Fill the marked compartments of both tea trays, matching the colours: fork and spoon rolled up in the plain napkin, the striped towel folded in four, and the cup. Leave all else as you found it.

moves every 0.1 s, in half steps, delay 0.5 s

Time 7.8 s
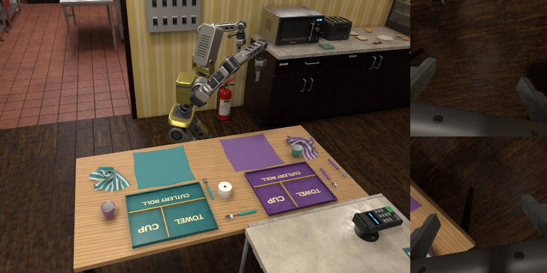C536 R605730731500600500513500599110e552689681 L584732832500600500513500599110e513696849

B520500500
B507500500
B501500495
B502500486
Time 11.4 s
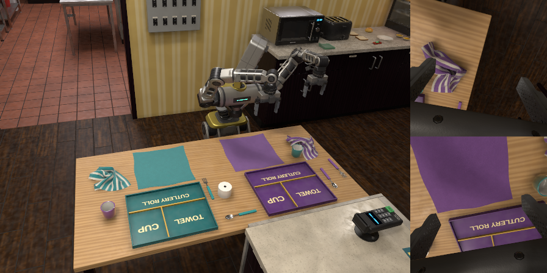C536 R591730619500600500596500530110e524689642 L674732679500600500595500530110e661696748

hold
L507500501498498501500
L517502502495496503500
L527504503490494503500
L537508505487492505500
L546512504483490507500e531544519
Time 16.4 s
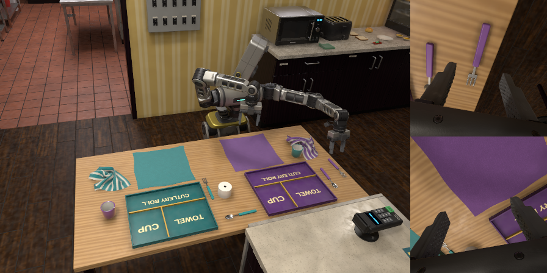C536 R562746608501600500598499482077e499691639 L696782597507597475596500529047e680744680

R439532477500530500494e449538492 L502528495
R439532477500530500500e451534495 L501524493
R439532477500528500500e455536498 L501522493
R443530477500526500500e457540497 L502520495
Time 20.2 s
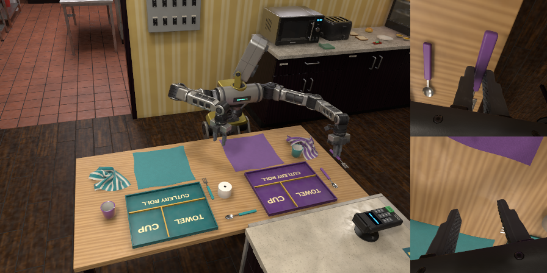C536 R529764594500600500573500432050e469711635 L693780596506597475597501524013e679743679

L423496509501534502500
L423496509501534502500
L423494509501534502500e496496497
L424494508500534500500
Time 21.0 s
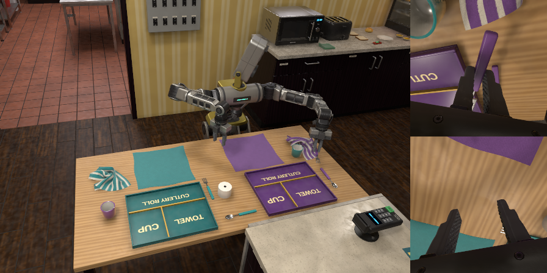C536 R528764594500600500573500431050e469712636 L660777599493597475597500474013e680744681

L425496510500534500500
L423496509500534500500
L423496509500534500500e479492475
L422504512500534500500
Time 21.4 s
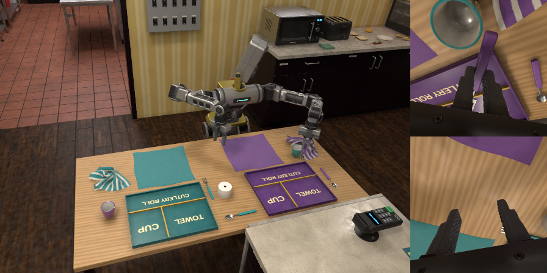C536 R528764594500600500573500432050e470712636 L646776601488597477588500453013e678744677

L419512515500534500500
L417522519501534502500
L415528520501534502500
L413532521500534500500
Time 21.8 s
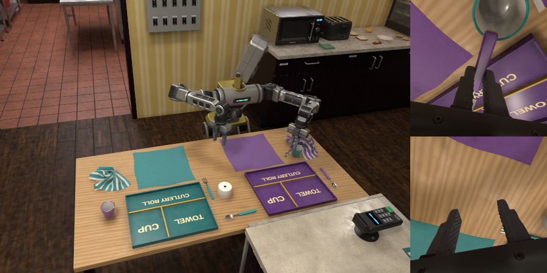C536 R528764594500600500573500432050e470712636 L629776603482597481573500432013e674744672

L413534521500534500500
L421534519500530500500
L434534517500526500500
L458530512500516500500
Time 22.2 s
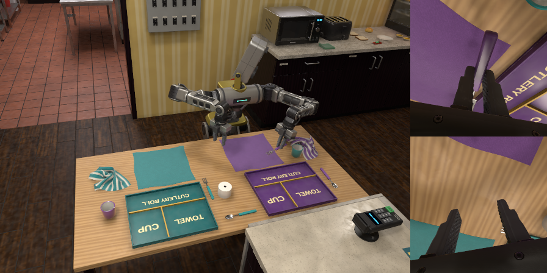C536 R528764594500600500573500432050e470712636 L611780606478597487554501416013e669746666

L478528506498508501500e493506495
L492528502e501510502
L498528501500502500500e501512502
L502526499
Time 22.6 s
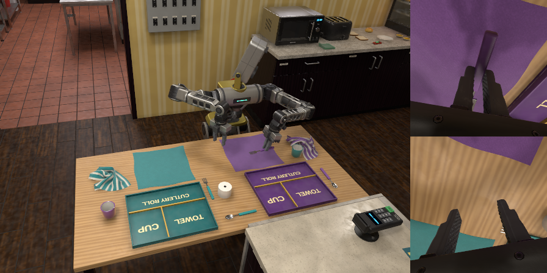C536 R528764594500600500573500432050e470712636 L592788611476597493531501405013e661750660

L502522499
L500518500
L500512500
hold
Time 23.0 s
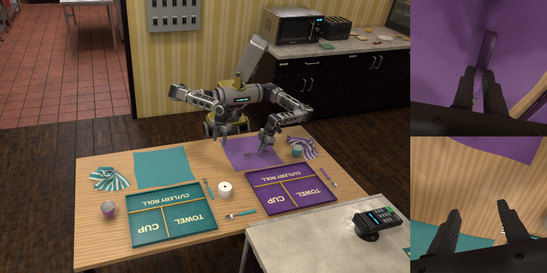C536 R528764594500600500573500432050e469711636 L591794611475597493529500404013e660752659

hold
L500500500
hold
L500500500500500500510
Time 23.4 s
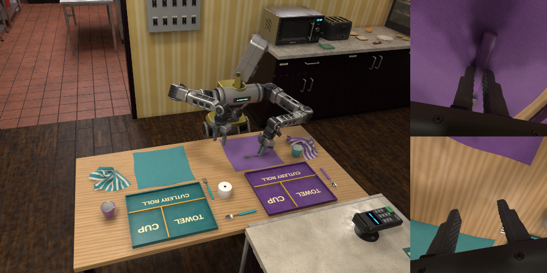C536 R528764594500600500573500432050e469711636 L591797611475597493529500404013e660754659

L500500500500500500508
hold
hold
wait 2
L503492501
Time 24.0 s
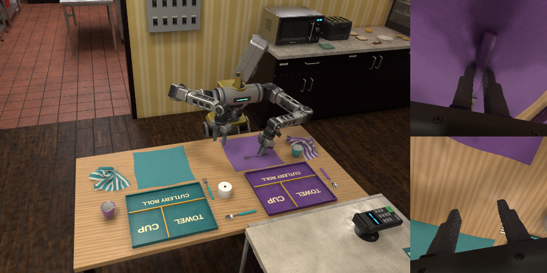C536 R528764594500600500573500432050e469711636 L591798611475597493529500404021e660754659

L505484502
L508472502
L510462501500498500500
L516458500500496500500
L521462497500490500500
L534472490499482503500
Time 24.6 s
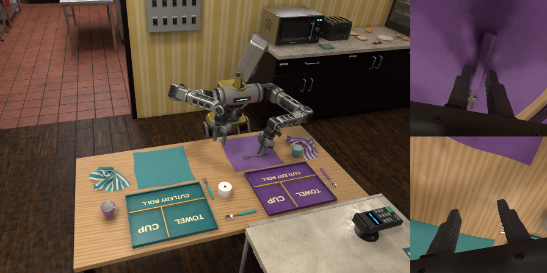C536 R528764594500600500573500432050e469711636 L591796611475597493529500404021e661754660

L542480485499474503504
L548484480498468501500
L550486479497466502500
L552486478497466504500
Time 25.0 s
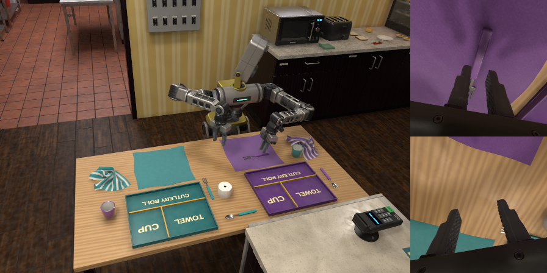C536 R528764594500600500573500432050e469711636 L595788611476597492532500405021e662750661

L553488480497466504504
L552488478498466501500
L551488481498468501500e518488520
L551486481497468502500
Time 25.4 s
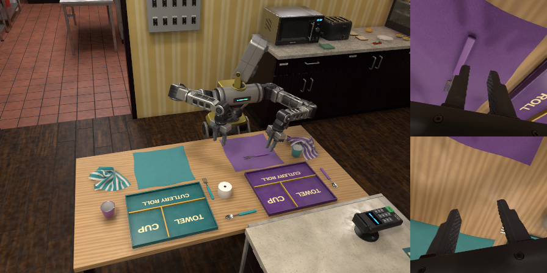C536 R528764594500600500573500432050e469711636 L605784607476596485553499415025e668749665

L553486480497466502500
L553486480498466501500
L553488480498466501500
L555488479497466502500
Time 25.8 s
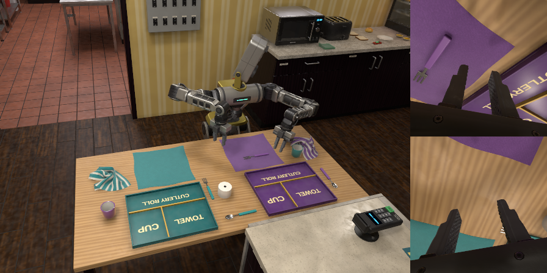C536 R528764594500600500573500432050e469711636 L616781603479595478572500431029e672747669

L556490478497466502507
L562498472497466502500
L569506468497466502500
L579516465496466500500
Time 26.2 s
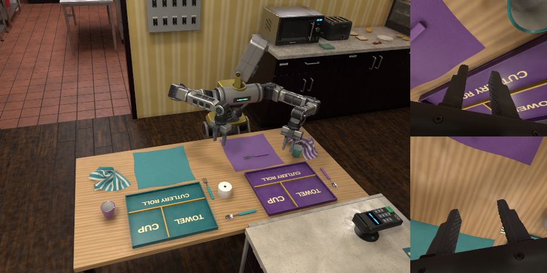C536 R528764594500600500573500432050e469711636 L628778599485595471588499452029e674746672

L584520462496468500500
L586522461496468500500e499500498
L585522459496466500500
L585520459495466498500
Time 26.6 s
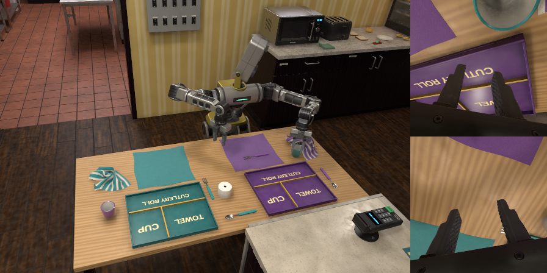C536 R528764594500600500573500432050e469711636 L644778592492593465598500479036e676746675

L581522461495468498500
L571524467497472499500
L555524471497478499500
L533526477497486499500
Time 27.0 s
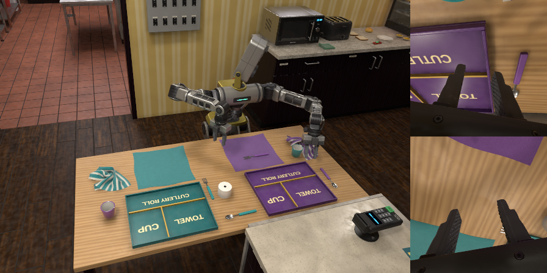C536 R528764594500600500573500432050e469711636 L660782585500592462600500501036e676747674

L515528482
L506530485
L504528486
L502528487
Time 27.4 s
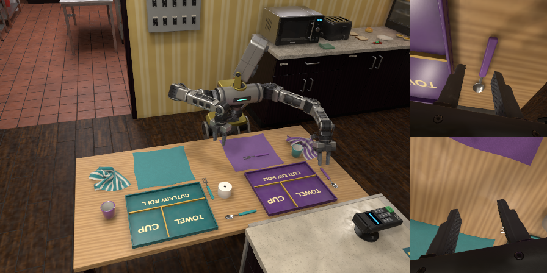C536 R528764594500600500573500432050e469711636 L676787577508592461598500522036e673748670

L500526488
L502518492
L502510495
L501506497
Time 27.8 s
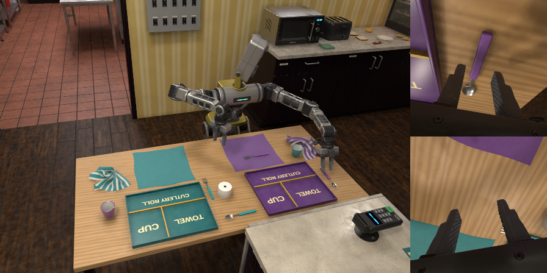C536 R528764594500600500573500432050e469711636 L678794574509591460597500524036e670751667

hold
L500500500
hold
L500500500500500500495
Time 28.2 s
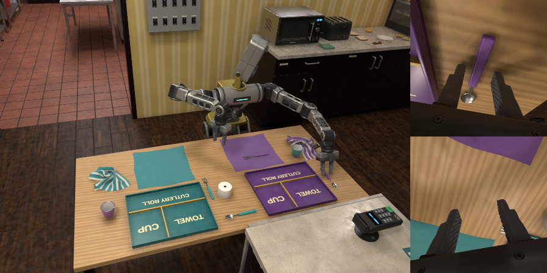C536 R528764594500600500573500432050e469711636 L679797572509591460597500524036e668752666

hold
L500500500500500500495
hold
L500500500500500500495
hold
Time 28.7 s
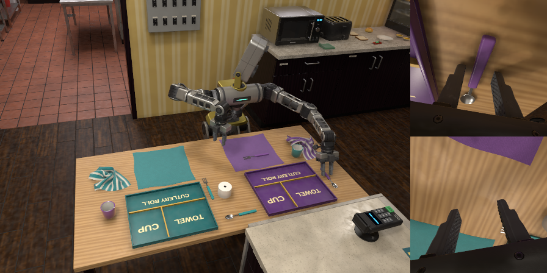C536 R528764594500600500573500432050e469711636 L679798572510591460597500524032e668753666

L500500500500500500495
hold
L500500500500500500495
hold
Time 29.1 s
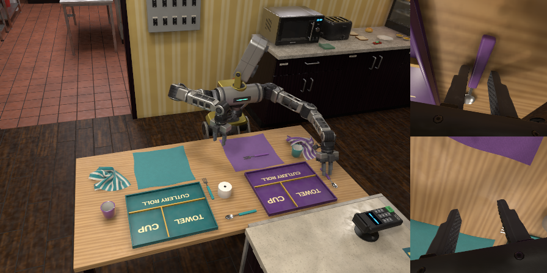C536 R528764594500600500573500432050e469711636 L679798572510591460597500524022e668753666

L500500500500500500496
hold
L500500500500500500496
L500500500500500500504
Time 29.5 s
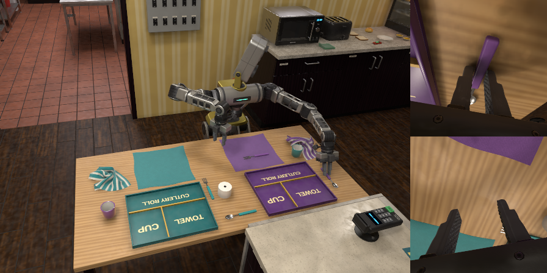C536 R528764594500600500573500432050e469711636 L679798572510591460597500524013e668753666

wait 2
L499492503
L497482504
L497466506
L498454508
L499446510
Re500502500 L495446512e507470508
L487450514500504500500
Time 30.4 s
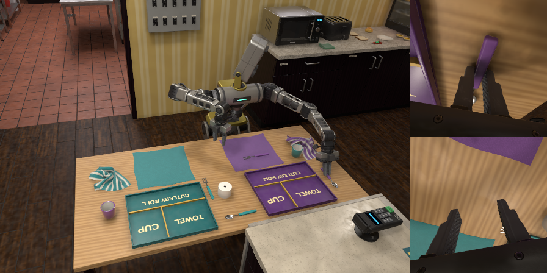C536 R528764594500600500573500432050e469711636 L678796572510591460597500524013e668752666

L479458516500510500500
L462472519500518500500
L446486523500526500500
L435494527500530500500
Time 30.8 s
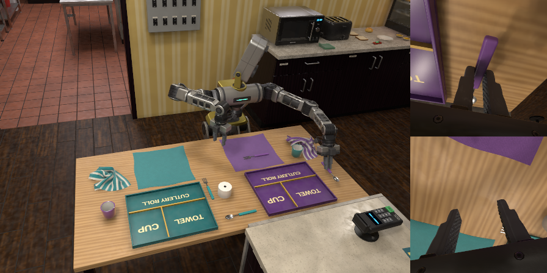C536 R528764594500600500573500432050e469711636 L677784575510591460597500524013e670747668

L432496529503534501500
L433496531503534501500
L432496529501534502500
L432498529500534500500e508498509
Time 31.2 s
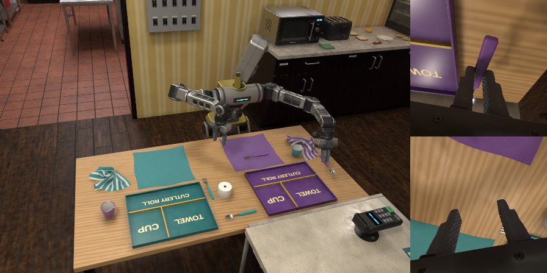C536 R528764594500600500573500432050e469712636 L668779579504591459600500508013e673745671

L432498529500534500500
L432496529500534500500
L433496531501534502500
L431496532501534502500
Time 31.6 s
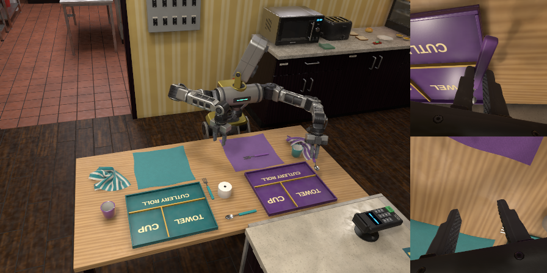C536 R528764594500600500573500432050e469712635 L653778586493591460599500483013e676747674

L433496531500534500500
L433496531500534500500
L431498532502534499500
L430498530502534499500
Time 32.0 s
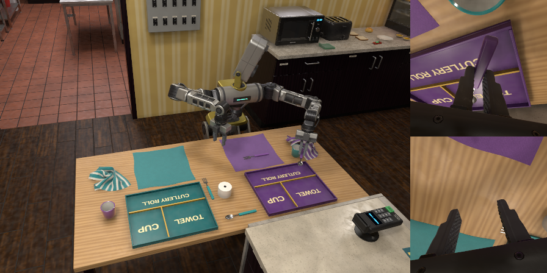C536 R528764594500600500573500432050e469711635 L640777591484591462592500461013e677747676

L430500530500534500500
Re501500502 L425508530501534502500e486500483
L420516529501532502500
L414522527500532500500
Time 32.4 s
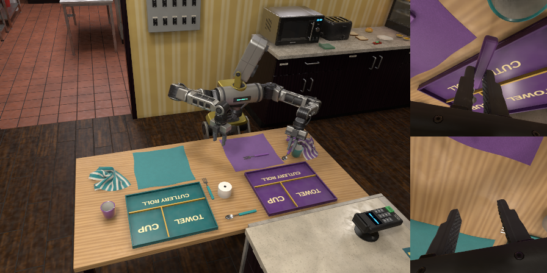C536 R528764594500600500573500432050e469711635 L625776598476591468579500439013e675747674

L412526527500532500500
L412528527500532500500
L413528526500530500500
L421530523500528500500
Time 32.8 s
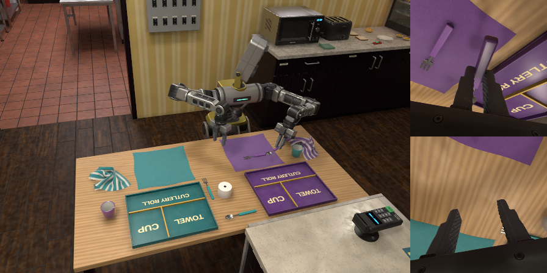C536 R528764594500600500573500431050e469711636 L606778605467591476559500419013e672748670

L434528521501524502500
L455528514499516503500
L478528506
L492526502500502500500e500504500
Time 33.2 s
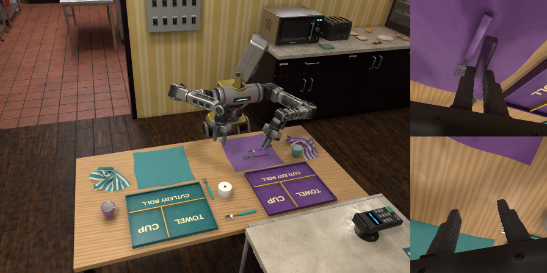C536 R528764594500600500573500432050e469711636 L589784610464592484541500409013e664751662

L498526501e501508502
L500524500e501510502
L501524502
L500518500
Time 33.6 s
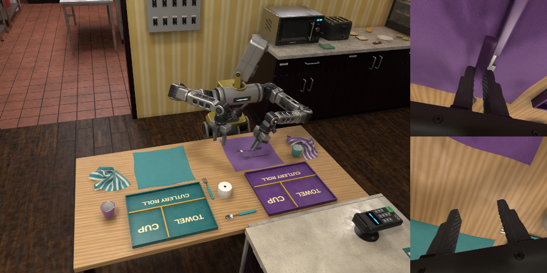C536 R528764594500600500573500432050e469711636 L579791613461591488529500404013e659755659

L500512500
hold
hold
hold
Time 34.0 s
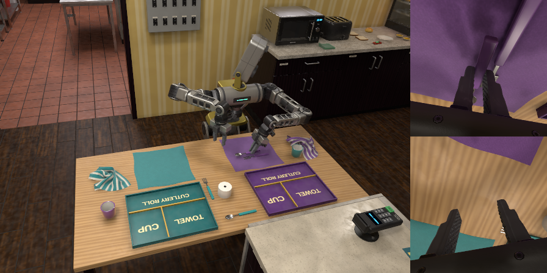C536 R528764594500600500573500431050e469711636 L578796614461591488529500404013e659757659

L500500500500500500510
L500500500500500500506
hold
hold
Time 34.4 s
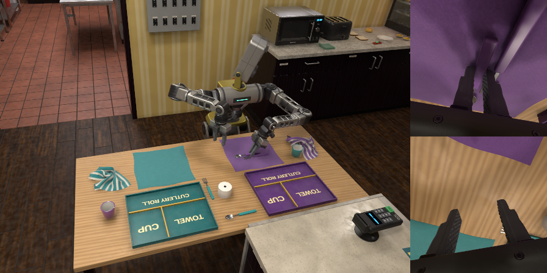C536 R528764594500600500573500432050e469711636 L578797613461591488529500404013e659758659

hold
hold
R507506496500504500500 L503494501
R515514494500510500500 L505488502
